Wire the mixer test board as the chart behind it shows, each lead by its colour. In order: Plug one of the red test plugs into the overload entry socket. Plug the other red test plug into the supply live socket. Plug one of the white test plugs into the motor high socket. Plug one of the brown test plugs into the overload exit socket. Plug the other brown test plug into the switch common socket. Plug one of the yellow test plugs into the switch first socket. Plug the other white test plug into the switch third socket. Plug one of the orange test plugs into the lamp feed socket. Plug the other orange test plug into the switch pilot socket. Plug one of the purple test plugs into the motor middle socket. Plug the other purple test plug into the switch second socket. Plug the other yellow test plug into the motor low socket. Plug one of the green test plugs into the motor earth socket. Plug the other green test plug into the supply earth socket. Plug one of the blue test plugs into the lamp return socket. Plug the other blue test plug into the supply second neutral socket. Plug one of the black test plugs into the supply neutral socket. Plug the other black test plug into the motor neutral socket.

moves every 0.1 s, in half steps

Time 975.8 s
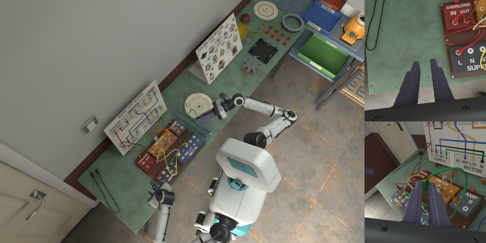C567 R535894415416543468490547588012e663877416 L472911318466590528563499578021e489861225

R510594484563468493500e494482518 L408476420506500511500
R509600485561466492500e491462530 L413478424506500508500
R507598489551470493500e487444541 L430484438504500505500
R505586493532480495500e483442542 L453490461
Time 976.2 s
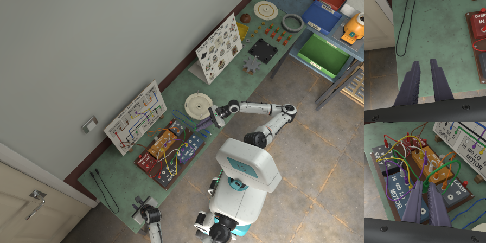C567 R537916412426561472469506595012e661869422 L453907302462587532564499577021e500856209

R502566499514490499500e482452535 L477494480500498503500
R503542500504498499500e486470521
R501520502 L499500498
L500502500
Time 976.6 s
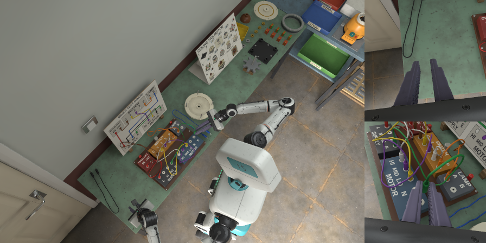C567 R537926412427563473465500594012e658862428 L450906300461586532563500578021e501856207

hold
R500498500
hold
hold
R500514500e492490509
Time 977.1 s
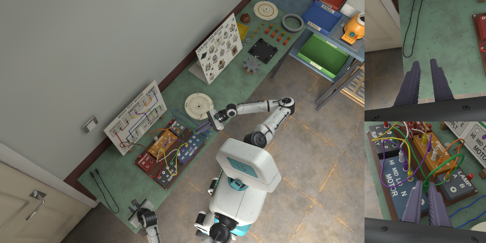C567 R537926412428563473465500594012e658862428 L450906300461586532563500578021e501856208

R502528499e482476519
R502540499502500499500e474474526
R502544499e470480527
R502538499e472486523
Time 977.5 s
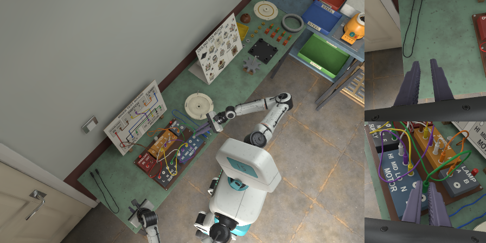C567 R537934411428564473465500594012e653857433 L450906300461586532563500578021e501856208

R500528500e478488518
R500518500e482494512
R501516502e488492510
R501514502e488498507
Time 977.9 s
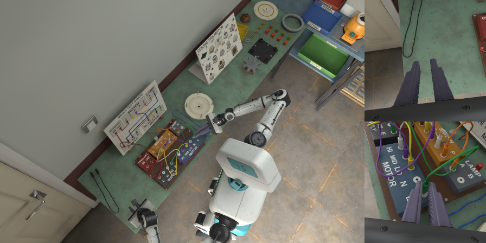C567 R538939411428564473465500594012e649856436 L450906300461586532563500578021e501856208

R500510500e491494508
Re494496505
hold
hold
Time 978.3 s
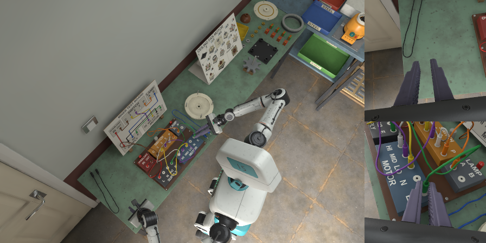C567 R538940411428564473465500594012e648855437 L450906300461586532563500578021e501856208

hold
R503512500500500497500
R503520500501500494500
R507526499501500492500
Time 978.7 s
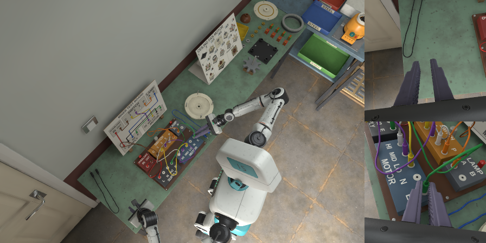C567 R537941411428565474465499594012e647854438 L450906300460586532563500578021e501856208

R510530500500500490500e474492516
R510528500e480492514
R510520500
R506510501497498497500
